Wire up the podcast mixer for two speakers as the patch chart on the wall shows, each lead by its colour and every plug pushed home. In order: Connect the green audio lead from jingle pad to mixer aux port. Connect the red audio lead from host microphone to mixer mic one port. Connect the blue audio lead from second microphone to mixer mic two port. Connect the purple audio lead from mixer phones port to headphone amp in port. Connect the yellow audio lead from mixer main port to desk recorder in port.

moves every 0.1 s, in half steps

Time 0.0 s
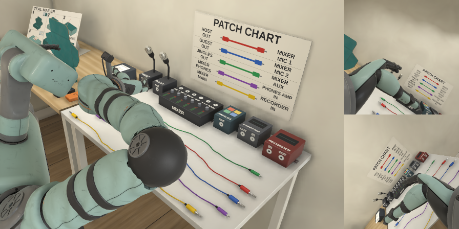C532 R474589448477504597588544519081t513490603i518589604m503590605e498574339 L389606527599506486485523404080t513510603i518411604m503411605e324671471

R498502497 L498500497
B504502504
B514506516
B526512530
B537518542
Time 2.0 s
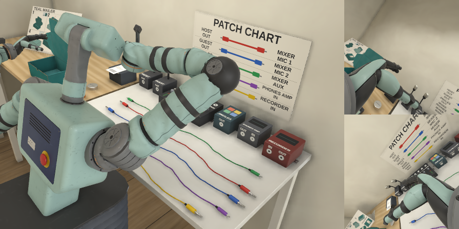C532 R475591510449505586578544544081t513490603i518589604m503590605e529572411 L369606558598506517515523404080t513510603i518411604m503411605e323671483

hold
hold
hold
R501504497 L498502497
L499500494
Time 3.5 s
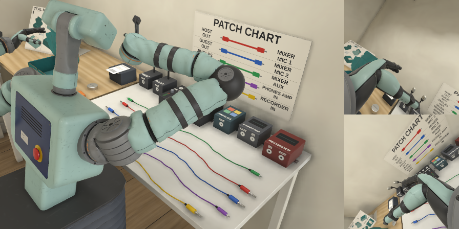C532 R475584509449504586579543544081t513490603i518589604m503590605e535580419 L369599557598506517515524404080t513510603i518411604m503411605e315651470

hold
R495498496500500500500
L494498494
L494500494
L500506500
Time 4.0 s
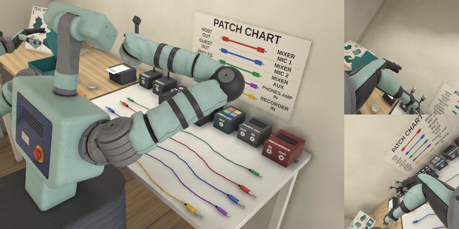C532 R475584509449505586579543544081t513490603i518589604m503590605e535581420 L369599557598506517515523404080t513510603i518411604m503411605e315651470

L509520509497504502500
L524538519493510504500e499506551
L539556529491514505500e507518570
L558572534489518509500e515528581
L581586535487524514500e524532597
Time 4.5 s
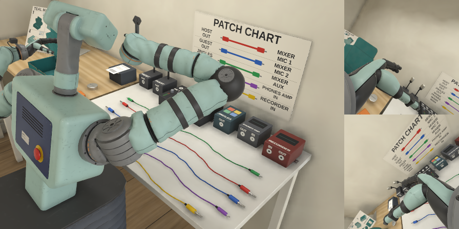C532 R475584509449505586579543544081t513490603i518589604m503590605e535581420 L381614565599512503501516401080t513510603i518411604m503411605e318658479

L605594533488530520500e534532611
L630600528491534525500e548534624
L649602518493538533500e564530631
L661600502500540541500e577520638
L665594488509542550500e589508640
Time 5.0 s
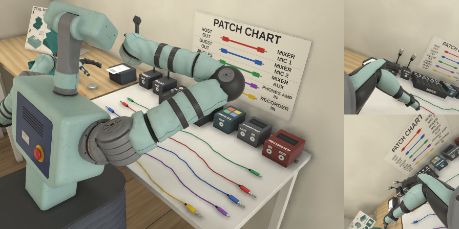C532 R475584509450505586579544544081t513490603i518589604m503590605e535581420 L421643569586539468463506407080t513510603i518411604m503411605e332668506

L658588479518542557500e600494639
L645582477528540562500e606478633
L624574479537536566500e611464626
L597562489544530567500e612452611
L573548508551524568500e609444597
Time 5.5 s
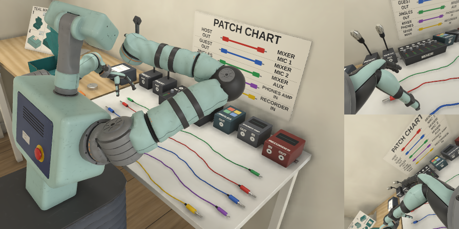C532 R475584509450505586579543544081t513490603i518589604m503590605e535581420 L454665566534588467432498427080t513510603i518411604m503411605e355662537

L549532523558518564500e603438582
L529514539561512560500e592436566
L513494552560504554500e584436552
L500478557559500548500e575440541
L493468557555498541500e565450530
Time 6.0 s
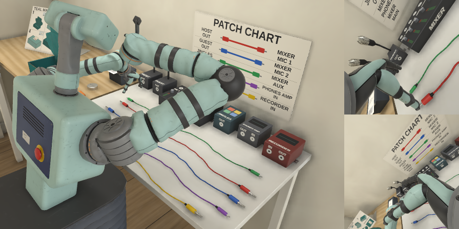C532 R475584509450504586579543544081t513490603i518589604m503590605e535581420 L458667581481596518428499431080t513510603i518411604m503411605e372642553

L490462551548498533500e556458522
L487460542540496526500e547468515
L487466530530494520500e540478510
L490476519520496512500e538490506
L493486508510498506500
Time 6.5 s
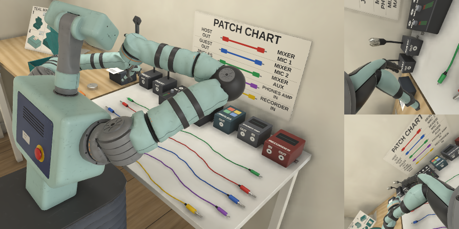C532 R475584509449504586579543544081t513490603i518589604m503590605e535581420 L455658592462582543429505429080t513510603i518411604m503411605e378631557

L497496499504500503500
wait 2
L497500495
Lm500503500
Li498500500m500520498
Li496500500m500543483
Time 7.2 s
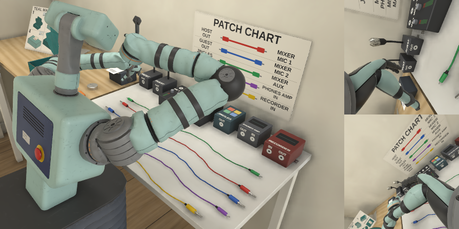C532 R475584509449504586579543544081t513490603i518589604m503590605e535581420 L454658592461581545429505429080t513510603i518411604m503412605e378631557

Li496500500m501547463
Li497500500m502531463
Lm502512476
hold
Lm500501495
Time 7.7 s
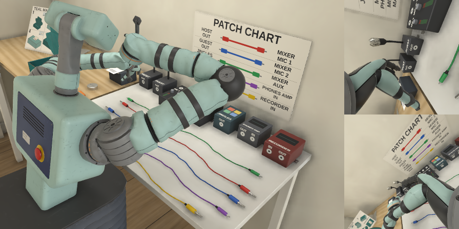C532 R475584509449504586579543544081t513490603i518589604m503590605e535581420 L454658592461581545429505429061t513510603i513411604m505463566e378631557

hold
R496502497499498503500
R495506498497496506500
R492512498493494513500e513530499
R486518496490490519500e516532496
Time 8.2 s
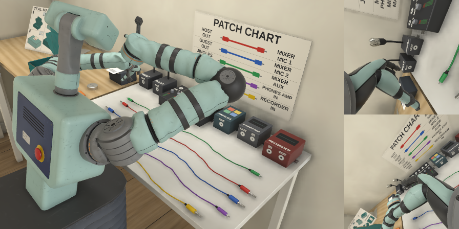C532 R474585509447504585575549545081t513490603i518589604m503590605e535582420 L454658592461581545429505429061t513511603i513411604m505463563e378631557

R482522496488484527500e519542496
R477522497484480537500e521544493
R474520494482478546500e520548496
R470514491481478556500e523550492
R471506489479476569500e522554490
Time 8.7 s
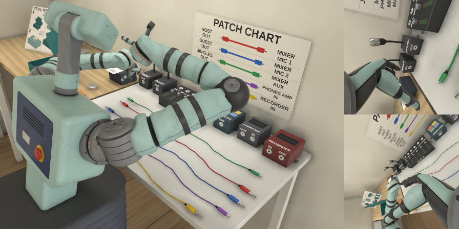C532 R468590509433493574541579545081t513490603i518589604m503590605e539588418 L454658592461581545429505429061t513511603i513411604m505463563e378631557

R474490487480476580500e521556488
R482474487482480590500e521560488
R500456491483484601500e517562490
R524440498486488611500e517562486
R554430507488496619500e516558484
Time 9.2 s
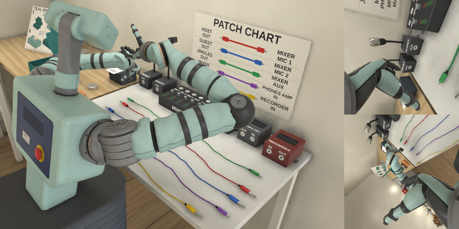C532 R468579507448448568454584530081t513490603i518589604m503590605e543597412 L454658592461581545429505429061t513511603i513411604m505463563e378630557

R593430515490508622500
R633444520491518628500e516594500
R669470520492526630500e514604501
R700504517494534629500e511598496
R715542504495544626500
